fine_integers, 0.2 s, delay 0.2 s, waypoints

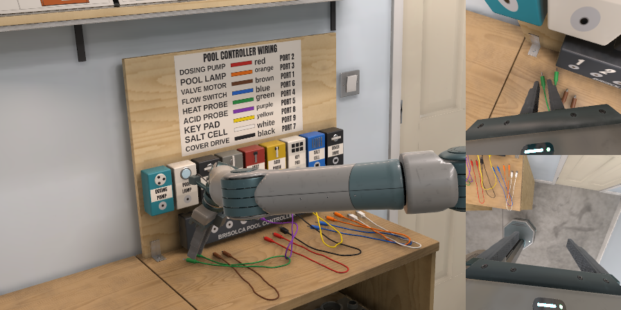R 424 -377 560, 0 0 -100, 0 -100 0, 128. L 768 481 37, 37 20 -91, 49 -87 0, 21. Base. Camera -643 1184 783, 82 -49 -29, -53 -85 -5
42418,-37731,56008,-31407,28,18,12800,76761,48090,3689,-28723,-7460,-6338,2071,0,0,0

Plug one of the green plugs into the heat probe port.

42403,-37691,56026,-31406,27,2,12800,77193,48272,2570,-28785,-7273,-6420,2071,7,10,-1
